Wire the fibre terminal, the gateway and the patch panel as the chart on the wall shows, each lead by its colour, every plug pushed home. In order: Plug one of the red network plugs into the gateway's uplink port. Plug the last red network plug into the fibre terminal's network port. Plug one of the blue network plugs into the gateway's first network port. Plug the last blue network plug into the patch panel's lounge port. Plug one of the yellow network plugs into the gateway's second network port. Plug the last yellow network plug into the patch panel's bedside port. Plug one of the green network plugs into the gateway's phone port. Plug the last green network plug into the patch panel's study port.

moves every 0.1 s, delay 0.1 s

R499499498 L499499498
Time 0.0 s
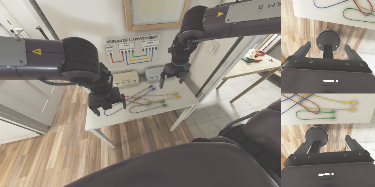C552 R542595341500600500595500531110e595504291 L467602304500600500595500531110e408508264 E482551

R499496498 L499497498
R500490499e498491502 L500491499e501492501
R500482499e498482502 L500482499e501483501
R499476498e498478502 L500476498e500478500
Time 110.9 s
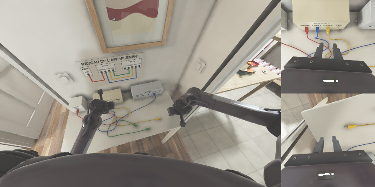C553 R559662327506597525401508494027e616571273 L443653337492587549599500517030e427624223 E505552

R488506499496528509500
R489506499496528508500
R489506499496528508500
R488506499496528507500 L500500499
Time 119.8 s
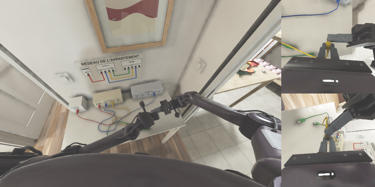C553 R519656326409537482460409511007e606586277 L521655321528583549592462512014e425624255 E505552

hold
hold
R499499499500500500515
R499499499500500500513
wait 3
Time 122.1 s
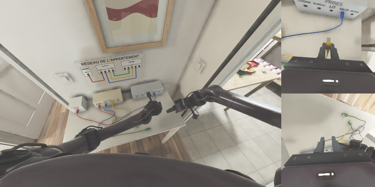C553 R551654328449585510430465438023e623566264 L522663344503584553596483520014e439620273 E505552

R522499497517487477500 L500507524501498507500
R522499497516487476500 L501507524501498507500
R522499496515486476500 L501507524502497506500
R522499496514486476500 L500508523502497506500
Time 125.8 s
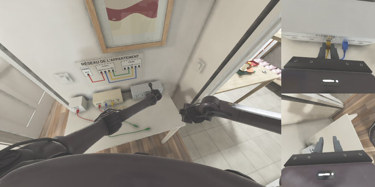C553 R575653326516587547480550416030e625561261 L518677380484581557596500527014e464606289 E505552

L497499506
hold
hold
L498499500
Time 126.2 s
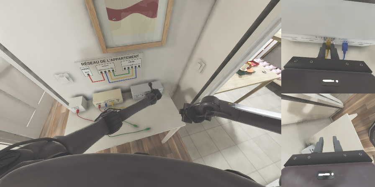C553 R575653326516587547480550416030e625561261 L518677381484581556596500527014e465606290 E505552

L499499497
hold
hold
L499499497
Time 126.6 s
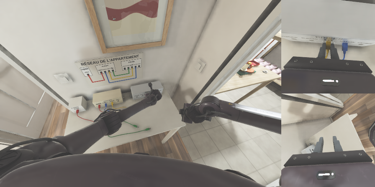C553 R575653326516587547480550415030e625561260 L518677380484580557596500527014e464606288 E505552

hold
L499499497500499500516
hold
hold
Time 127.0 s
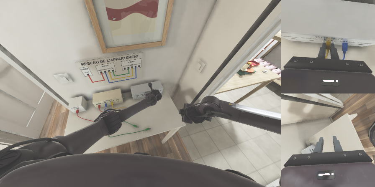C553 R575653325516587547480550415030e625561259 L518677380484580557596500527014e464606288 E505552

hold
hold
hold
R498499499 L499498498
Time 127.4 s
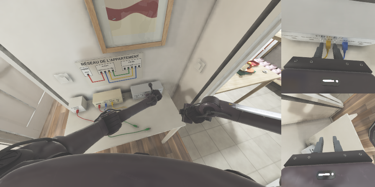C553 R575653325516587547480550416030e625561260 L518677380484580557596500527030e464606289 E505552

R496500499500503502500 L500495497
R492501498500507505500 L500491494
R486501496500513508500 L500486490
R481502496501518511500 L501481486
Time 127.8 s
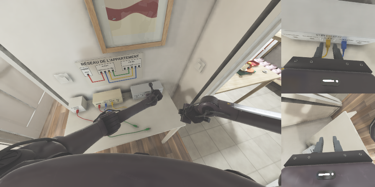C553 R572653325515588546471548417030e625561261 L519675378484580557596500527030e463607288 E505552

R478504495500522513500 L499481484
R476504495500524514500 L494483485500501500500
R475504495500525514500 L488488487
R474504494499526515503 L483492489499500500500
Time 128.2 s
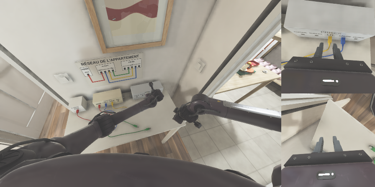C553 R563655323512590541437539433030e621565267 L518667372485580557596500526030e456610287 E505552

R474504494499527515500 L480494490499500500500
R474504494499527514500 L479495490499501500500
R474504494499527513500e485509517 L479496490
R474504494498528513495 L479496490499501500500
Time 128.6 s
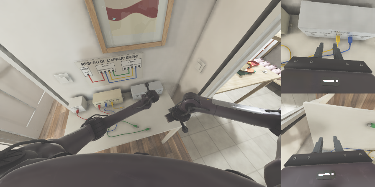C553 R552657321507593536409521465033e616570274 L510665368485581556597500526030e446613284 E505552

R474504495498528513500 L479496490
R474504494497528512494 L478496489499501500500
R474504494497528512500 L479495490
R474504494497528511500 L479495490
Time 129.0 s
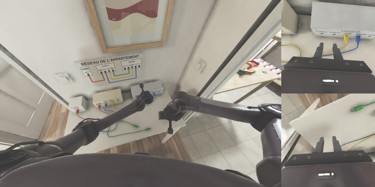C553 R541659319503595530400502506027e609575280 L501663363486582555597500524030e437616280 E505552

R474505494497528511500e483503515 L479496490499500500500
R475505494497529511500e483499515 L479496490499501500500
R475504495496529510500e483498515 L480496490499501500500
R474505494495529510500e482504512 L481496490
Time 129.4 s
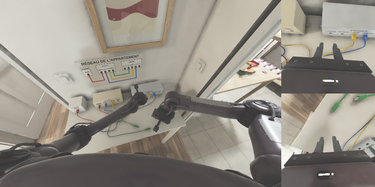C553 R530662317499597524413487548027e602578285 L492662359487583555597500523030e429617275 E505552

R474506494495529509500e484511508 L482496491
R475508494495529509500e483508508 L483497492499501500500
R475508494495529508500e482503510 L483497492
R475507494495529508500e482507507 L484496491
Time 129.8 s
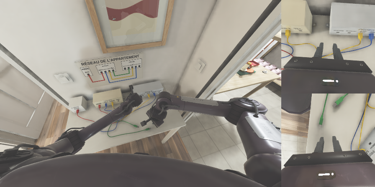C553 R519665314495598518445482582027e595581290 L485660356488584554598500522030e422618269 E505552

R475507494494529508500 L484496491500500500500
R475507494493529507500 L484497491499501500500
R475507494493529506500 L483496492
R476508494493529506500 L484496492
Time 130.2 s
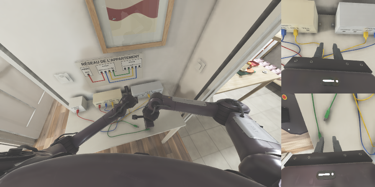C553 R508669312491599511488488598027e587586292 L477659352488584553598500521030e418619263 E505552

R477508494494528506500 L485497492500500500500
R478506495494525505500 L486497493499501500500
R483504496495519504500 L490497494
R490503497497512502500 L494498496
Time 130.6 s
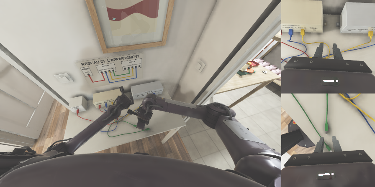C553 R498672310486599506528498596027e580592291 L471658349489585552598500520030e415619256 E505552

R496501498499506501500 L497499497
hold
hold
R501499499500500500500
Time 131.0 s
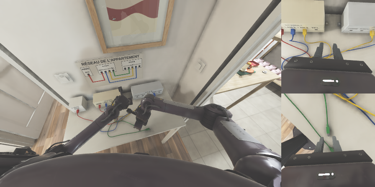C553 R496673310486599505536500593027e578594290 L470658349489585552598500520030e414620254 E505552

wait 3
R501500500 L501499499
R502500500 L502500499
L502500499
hold
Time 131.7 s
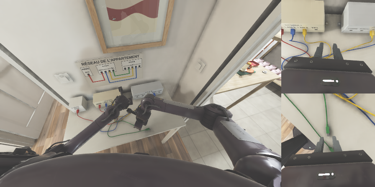C553 R497673310486599505536500593027e578594290 L470658349489585552598501520030e414619255 E505552

hold
R501504498
R501510498
R500516498500499500500
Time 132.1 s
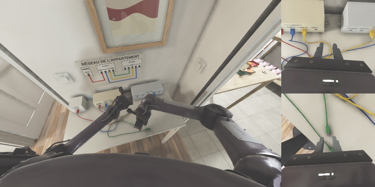C553 R497674310486599505536500593027e578594290 L470658349489585552598501520030e414619255 E505552

R499519499
R501519499
R501516498
R501511499
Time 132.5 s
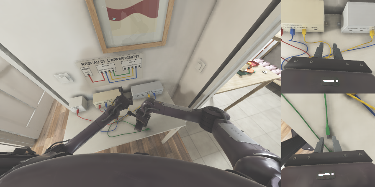C553 R497682310486599505535501594027e577597288 L470658349489585552598501520030e414619255 E505552

R500507499
hold
hold
R501499499500500500473
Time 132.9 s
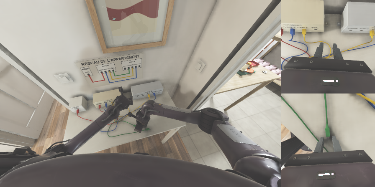C553 R497685310486599505535501594027e576598288 L470658349489585552598501520030e414619255 E505552

hold
hold
hold
hold
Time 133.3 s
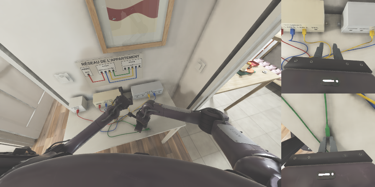C553 R497685310486599505535501594007e577598288 L470658349489585552598501520030e414619255 E505552

hold
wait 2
R500495499 L500499497501501499500
R500488499 L500500494501502497500
R500481499501498501500e504491506 L500501490501504495500
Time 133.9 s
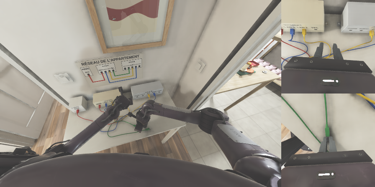C553 R497685310486599505535501594007e577598288 L470658348490584553598500519030e414619254 E505552

R499477500502495502500 L501502487502505493500e503506470
R496479502504488503500 L500501484503506492500e503504464
R493485503506481504500 L498501483504507492500e508503458
R491490505509476506500 L498502482504507491500e512502456
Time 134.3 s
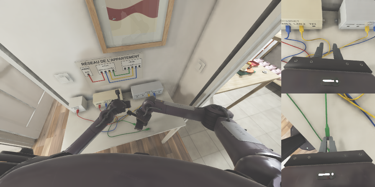C553 R496676310482598507526498597007e579594290 L470659344502583555599490512030e415621241 E505552

R491493505511474507500 L498501482504507491500e512500459
R490494506512473506500 L498501481505506491500e510497463
R490494505513473505500 L497501481505506491500e505494468
R490493506514474505500 L497501481505507491500e500491473
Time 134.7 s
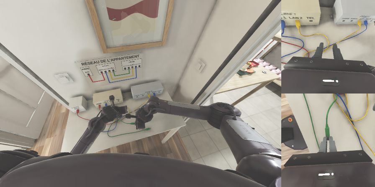C553 R491673313471595512488484598007e584590291 L469659336519578560597476501030e419621222 E505552

R490493505515475505500 L497501481505507491500
R490493505516475504500 L497501481505507492500
R491493505517475504500 L497501481505506492500
R491493505518475504500 L497500481505506491500
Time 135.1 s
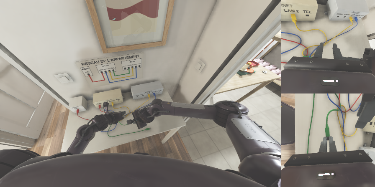C553 R487670316458589519454462580007e588587291 L467660328535570562592464488030e417616210 E505552

R491493505519476503500 L497500481506506491500
R490493505519477502500 L497500481506506491500
R490493505520477502500e501491504 L497500482506506491500
R491493506521478502500e501491504 L499501482507506491500
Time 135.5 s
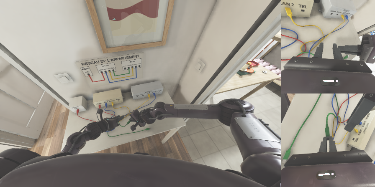C553 R482667319446581525433441545007e590584291 L466660320550559564585453477030e414609202 E505552

R491493505521479501500 L501502482508506490500
R492493504521481501500 L504503483509507489500
R492493504520483501500 L507504486509507489500
R494495503516487500500 L507504490508505492500
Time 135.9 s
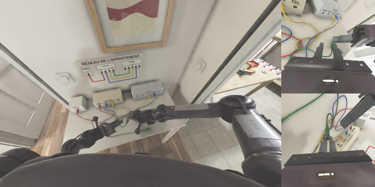C553 R478664321436571530426432502007e591580293 L466661313564542564574444463030e412605198 E505552

R496497502511491500500 L505502493505503494500
hold
L501500498501500499500
L501499499501500500500
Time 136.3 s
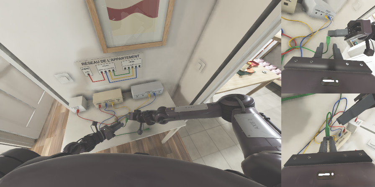C553 R476663322431565532428434480007e590580294 L468662310571531564567441455030e412605198 E505552

hold
hold
L504501502
L508502506499501500500
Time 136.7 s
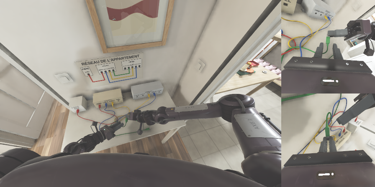C553 R476663322431565532428434480007e590580294 L468662310571530564567441454030e412605198 E505552

L512504509
L513505511500501500500
L513504510500501500500
L511503508
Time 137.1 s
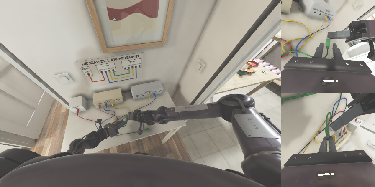C553 R476663322431565532428434480007e590580293 L473664314572531563566441454030e413609203 E505552

L508502505
L505502503
L503501501
hold
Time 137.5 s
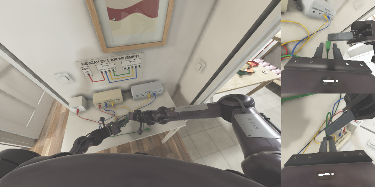C553 R476663322431565532428434480007e590580293 L476666317572531562566441454030e415612206 E505552

L501499499
L501499499500500500470
hold
hold
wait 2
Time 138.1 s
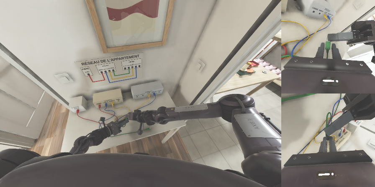C553 R476663322431565532428434480007e590580293 L476666317572531562566440454016e415612206 E505552

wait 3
R500499499501500500514
R500499499501500500513
hold
hold
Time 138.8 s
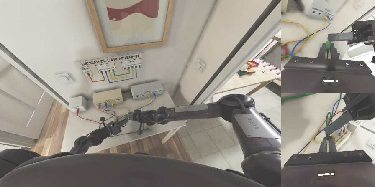C553 R476663322431565533428434480007e590580293 L476666317572531563566441454014e415612206 E505552

hold
hold
R503497499
R508492498
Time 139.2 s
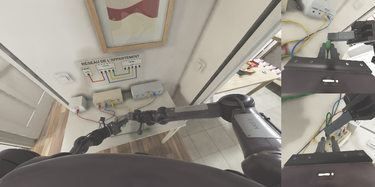C553 R476663322431565533428434480020e590580293 L476666317572531562566440454014e415612206 E505552

R515486497499500500500 L500499500500500501500
R522481495497502499500 L499500502498499502500
R526483493493505498505e520481494 L496501506495497505500
R526491493488509497500 L493502512492494510500
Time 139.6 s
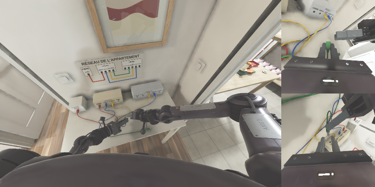C553 R482657321432566532427434482020e596575291 L476666318571533562567441455014e415612206 E505552

R524500492483514495504 L490502517489491514500
R522506492481517493500 L487503520487489516500
R521508492480519492500 L486503521487488516500
R521509491480520492500 L486502521488487517500
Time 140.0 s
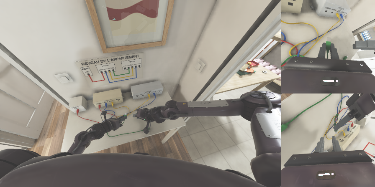C553 R492656319443578528422439512025e601571290 L471667325555554563582449473014e416614209 E505552

R522509491482521491503 L485502521489486517500
R523508491483521490500e490496508 L485501520490486517500
R523508491484522490505 L484500520491485518500
R522508491486523489500 L485500520491485518500
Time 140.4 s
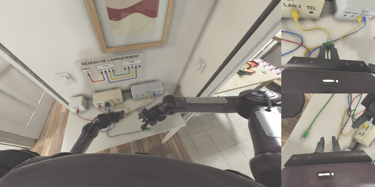C553 R502660315462590519425458551024e598570292 L465668334526575560595469498014e420620217 E505552

R522508490487523488506 L486502519493486517500
R521508491488524488500 L486505519495487515500
R521509491489524488500 L486511519497490511500
R521509491491523488500 L490516519498494506500
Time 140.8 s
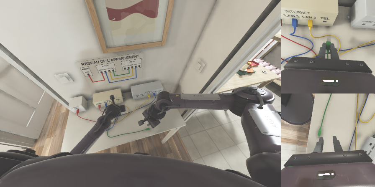C553 R512664311483598510444482581030e593571295 L459670343494584553598494521014e415621237 E505552

R518508491493520489500 L495517516499498503500
R513506493495514492500e487498507 L498513510
R508503496498508495500e491494506 L499508505
R503501498e495497503
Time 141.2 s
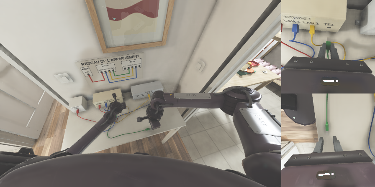C553 R520668308500600501469499595030e588572297 L455677350486585551596501526014e416622245 E505552

Re498499501
hold
L501499499
L500499501
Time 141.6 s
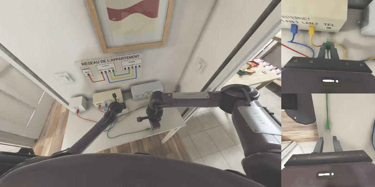C553 R521668308502600501472500596030e586571298 L455678351486585551597500526014e417622246 E505552

L498498506501499500500
L497498510
L496498513
L496498513
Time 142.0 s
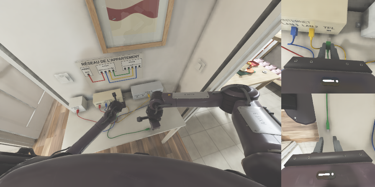C553 R520668308502600501471500596030e586571298 L454678354485584552596500527014e418622247 E505552

L497498510
L498499507
L498499506
L499499507
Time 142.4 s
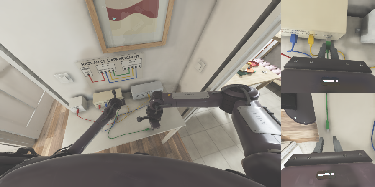C553 R520668308502600501471500596030e586571298 L453677359485584552596500527014e420623250 E505552

L499498508
L499498508
L499498508
L499498508
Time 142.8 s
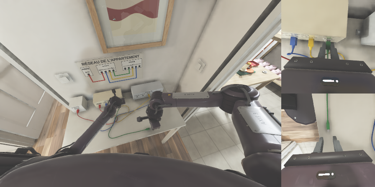C553 R520668308502600501471500596030e586571298 L452677361485585551596501527014e422623252 E505552

hold
hold
hold
hold
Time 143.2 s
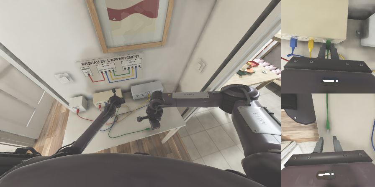C553 R520668308502600501471500596030e586571298 L452677362485585551596501527014e422623253 E505552

L501499501
L501499498
hold
hold
hold
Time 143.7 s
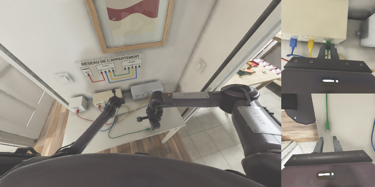C553 R520668308502600501471500596030e587571298 L452677362485584551596500527014e422623251 E505552

L502499498501500500516
hold
hold
hold
hold
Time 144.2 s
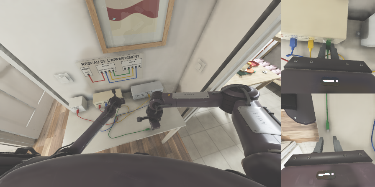C553 R521668308502600501471500596030e587571297 L452678362485584552596500527016e421623251 E505552

hold
L500495497
R500501499 L501487492
R500505499499501501503 L503480487
